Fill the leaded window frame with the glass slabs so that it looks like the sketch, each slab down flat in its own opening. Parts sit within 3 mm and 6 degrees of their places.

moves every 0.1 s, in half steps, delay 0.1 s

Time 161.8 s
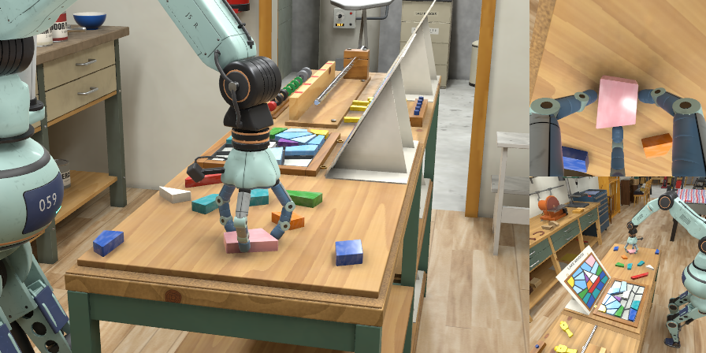C517 R495618560501600499522501598061t500461640i533519640m467519641e438501597

Rt500504495i500500501m504498494
Rt500505499i495497499m504498499
Rt500509501i486492496m512493498
Rt500514499i477487490m519489495
Rt500516496i478486489m520488492
Rt500512496i486489493m514492495
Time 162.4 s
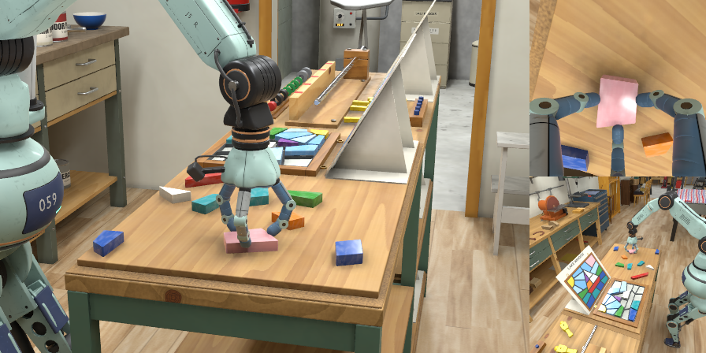C517 R495618560501600499522501598052t500465640i528519639m471517638e438501597

Rt500508498i492491496m509495498
Rt500504499i497493498m504498499
Rt500501500i499494499m501499500
hold
R498498502
R500482510t500503500i499494499
R505464534502494500500t500504499i498494497m502499498
R514454569502484500500t500503497i496499497m504498497
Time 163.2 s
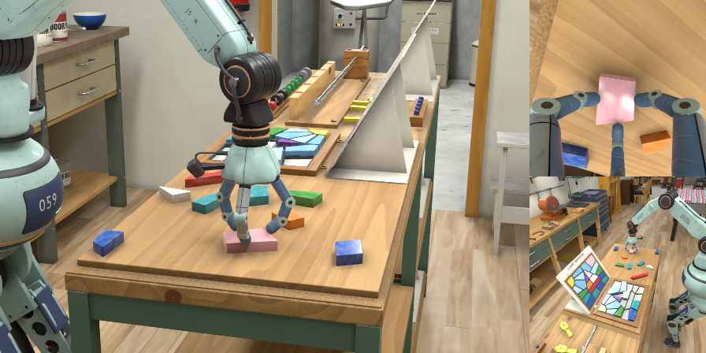C517 R495615562501600499522501598049t500466640i528514638m472516638e437498600

R521456596500474500500t500503497i495500497m504498497
R517472586500476502500t500498497i500503496m499500495
R509488547500486502500t500501495i501502497m499501497
Rt500502496i493496498m505497498
Rt500503497i495497500m505497500
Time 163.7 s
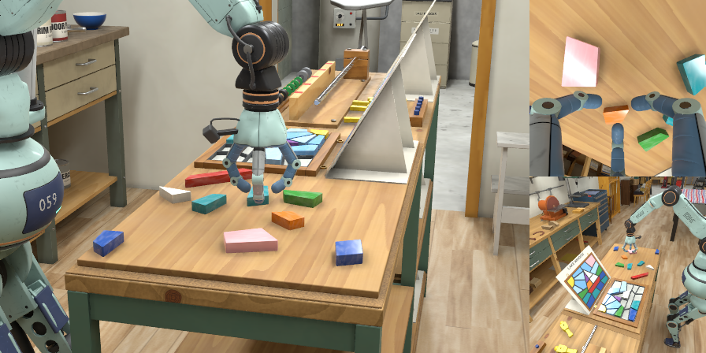C517 R498607580500600499505501600045t500468634i526515633m474515633e436492609

Rt500503499i495497500
Ri495497500m505497500
Rt500507500i495497500m505497500
R500500500t500506500i495497500m505497500
Rt500501500i501500500m499500500
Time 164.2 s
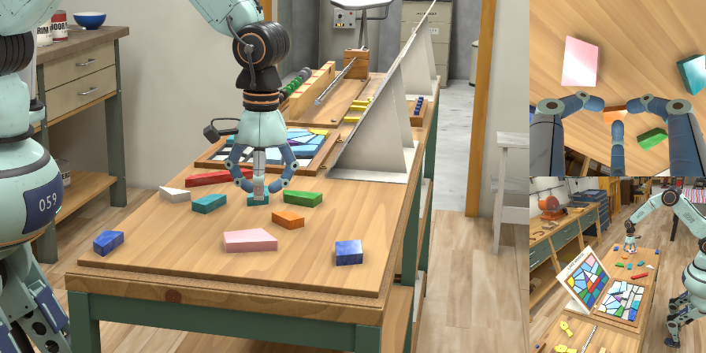C517 R498607580500600499505501600027t500474633i517510633m482510633e436492609

Rt500491503i517510507m484509507
Rt500486509i520512511m481511511
Rt500485511i517510510m484510510
hold
Rm497502502
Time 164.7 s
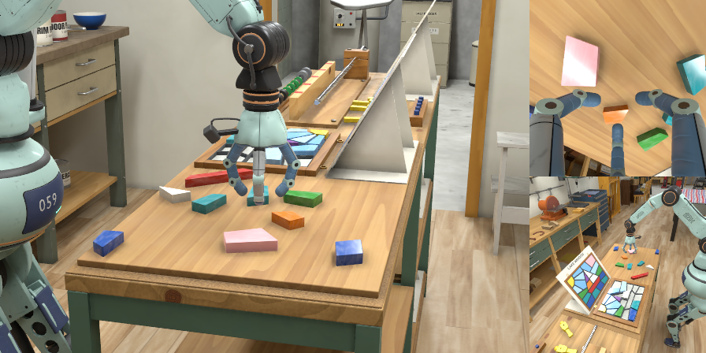C517 R498607580500600500505500600064t500461643i535520644m465520644e436492609

Rt500498501
Rt500500499
Rt500499500
hold
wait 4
R497504484500504500500
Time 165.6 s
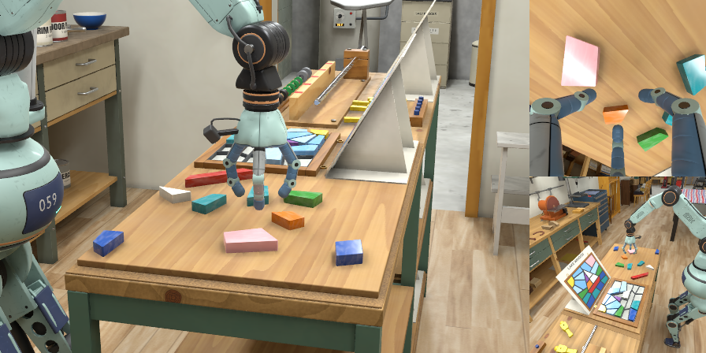C517 R498607580500600500505500600068t500458645i536521645m464521645e436492609

R493508465500508500500
R489512445500514500500
R487514435500518500500
R486514440500518500500
R488510451498514498500
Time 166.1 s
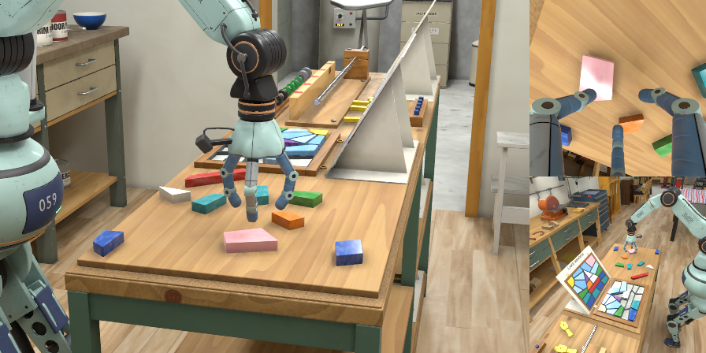C517 R496610567500600500517500599068t500458645i536521645m464521645e436496601

R493506467498510498500
R496504480
R498502490500502500500
hold
hold
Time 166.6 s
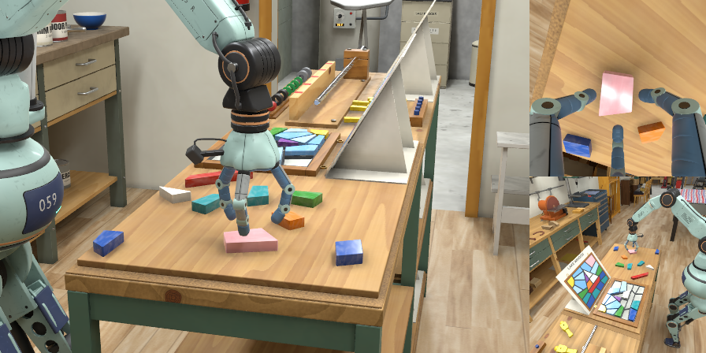C517 R494611561501600499523501597068t500458645i536521645m464521645e436497599

hold
hold
R500514498
R500526498
R500532500
R500528500
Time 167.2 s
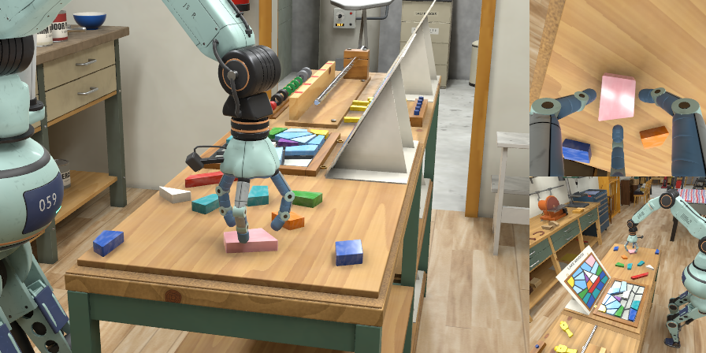C517 R494616560501600499523501597068t500458645i536521645m464521645e437500598

R500520500
R500510500
hold
hold
R500500500t500504496i496498494m504497494
Rt500505494
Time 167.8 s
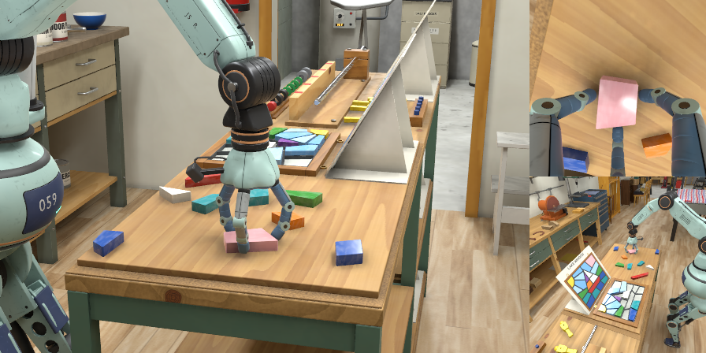C517 R494618561501600499523501597066t500459644i535520644m465521644e438501597

Ri496498494m504498494
Rt500504494i501500500m500500498
Rt500507499i492495499m508496499
Rt500513499i483490495m516490496
Rt500517497i476485489m523486491
Rt500517495
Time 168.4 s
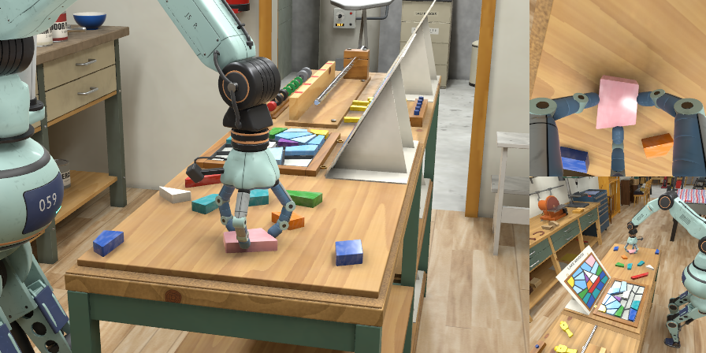C517 R495618560501600499523501597056t500464640i531519640m469518639e438501597

Rm521488490
hold
Rt500518494
R500498500
R502482508
R504464522502498502500
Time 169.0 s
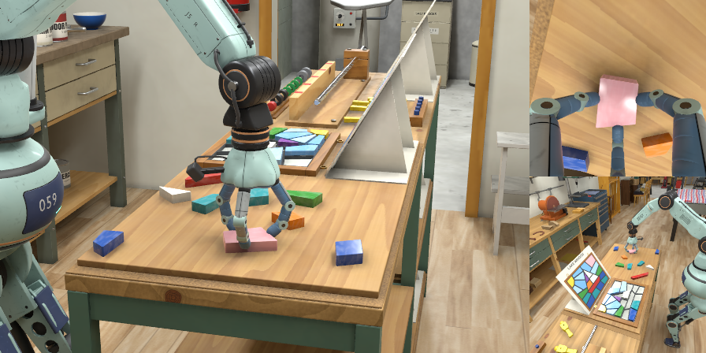C517 R495617561501600499523501597055t500464641i531518640m470517639e438500598

R510452551500490502500
R516452582500478500500
R523460606500470498500
R525472615500466500500
R525478617500464500500
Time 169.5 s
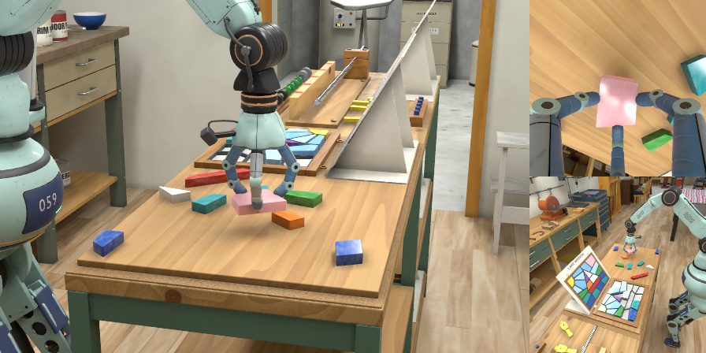C517 R499606584501600499502501600055t500464641i531518640m470517639e436491611

R523482616502462500500
R524490620502460502500
R524500622500458502500
R526504621500456500500
R524506622502456500500
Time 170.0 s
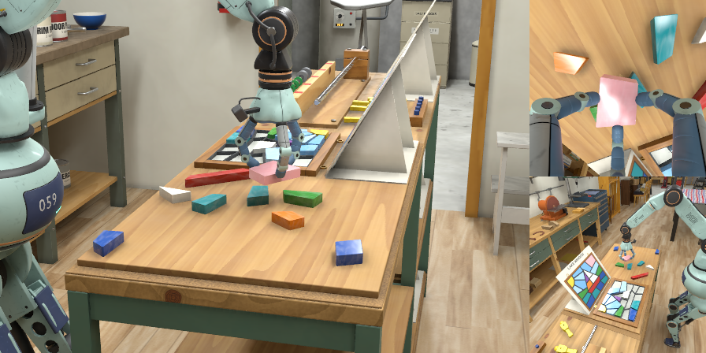C517 R506605616501600499464502593055t500464641i531518639m470517639e438489626

R524506622502458500500
R524506622502460500500t500518492i479486489m520489491
R526508621502460500500
R524510620502462500500
R523510616502464500500
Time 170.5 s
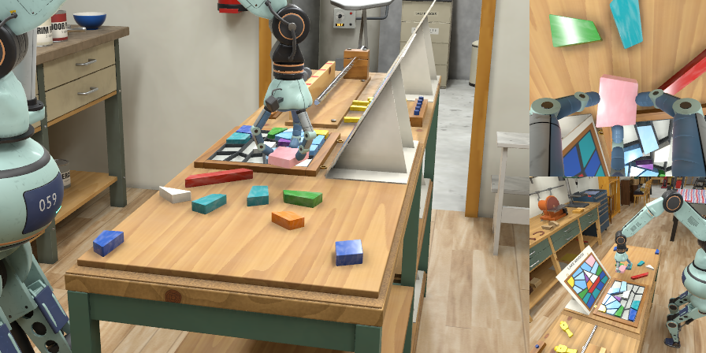C517 R513607650501600499431501573055t500464641i531518639m470517639e443494641

R521510608502470500500
R518512592500476500500
R514512571500482500500
R509510545502490500500
R505510524502496500500
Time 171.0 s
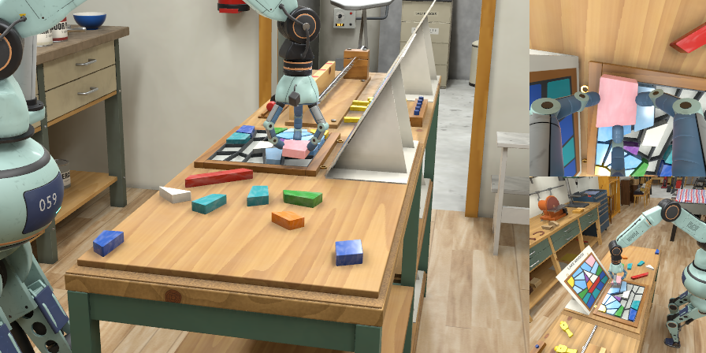C517 R517610672500600499418500557055t500464641i531518639m470517639e447501652

R504506509
R501502504
hold
R500498500
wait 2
R500502500499500496500m519488492
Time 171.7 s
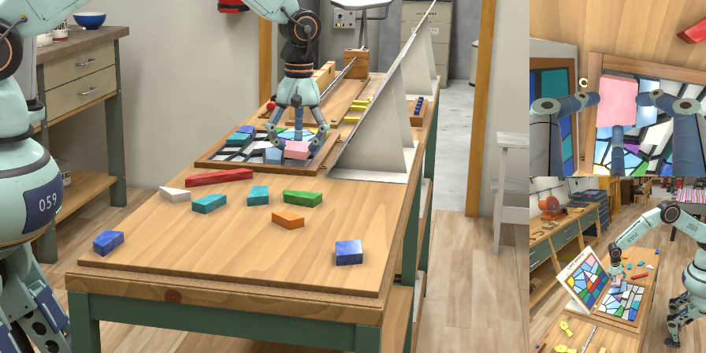C517 R517611674500600500418500557055t500464641i531518639m470517639e447502653

R500506500497500495500
R498510500496500493500
R498510500
R500510498
R500510498
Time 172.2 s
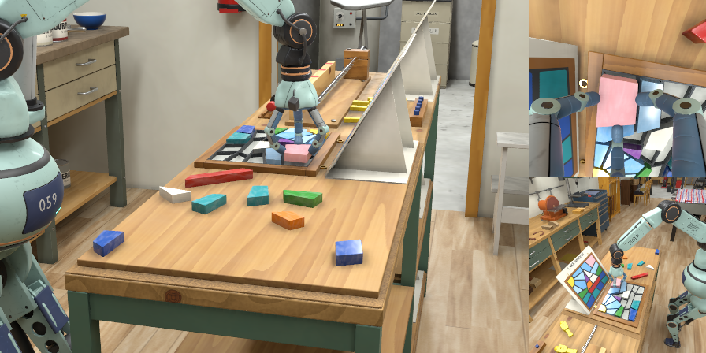C517 R517613674505600498418505557055t500464641i531518639m470517639e447502653

R500508500
hold
hold
R500498500t500515494i483488493m516491494
R500496500t500506498i493495498m506496498
R500494500t500499501i501500501m500500501
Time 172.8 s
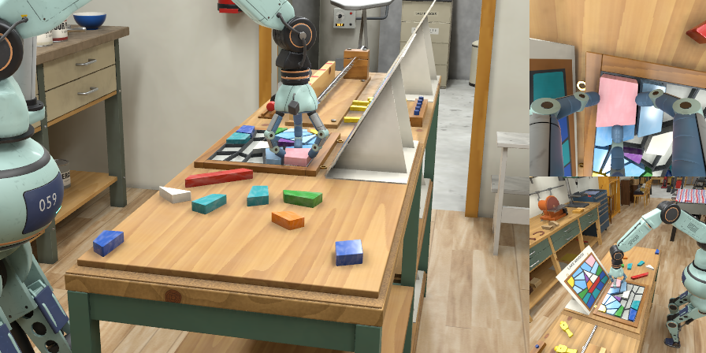C517 R517615674505600498418505557055t500463641i531518639m470517640e447502653

R500490500t500499502i501501502m499501502
R500486500m499501502
R500482500t500498501i502501502m498502502
R500480500t500498500i502501501m497502501
R500478500t500498499
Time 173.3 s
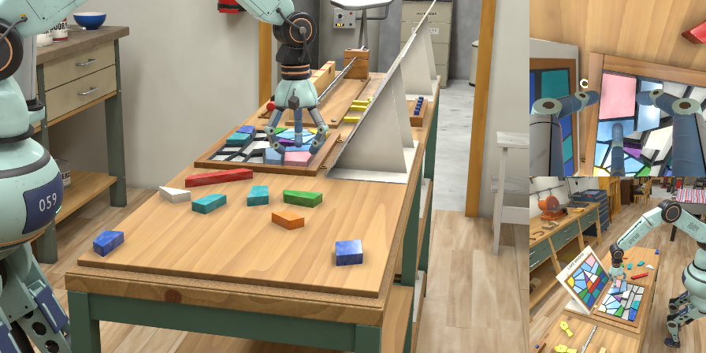C517 R517611674505600498418505557059t500462643i533519642m468518642e446500653

R500484500
R500492500i501501500
R500496500m499501500
hold
hold
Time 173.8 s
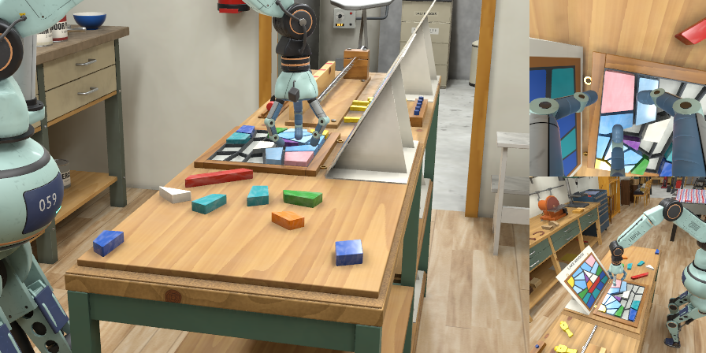C517 R517608674505600498418505557063t500460642i534520642m466520642e445499653

hold
R482502483500502500500t500506496i490494490m510494490
R464502464t500512490
R444498444500504500500t500511491i491495492m509495492
R425498429500508502500i499499497m501499497
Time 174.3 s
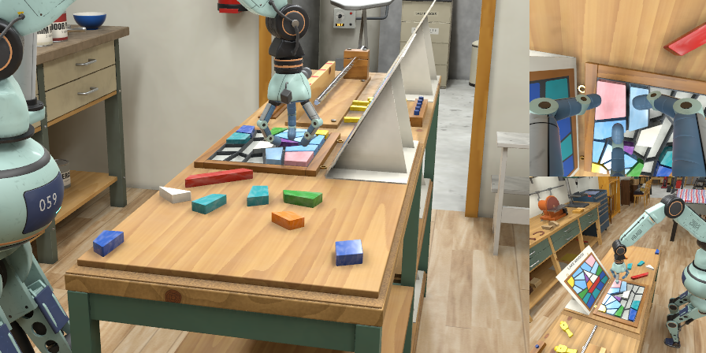C517 R510608666505600498419505558041t500471634i525514633m475514633e441493649

R414496417500510502500t500502499i498499500m502499500
R409494412500510502500t500500501i499499500m501499500
R409494410501510504500t500496503i493496497m507496497
R409496410501510504500t500497502i499499500m501499500
R409496410501510504500t500502498
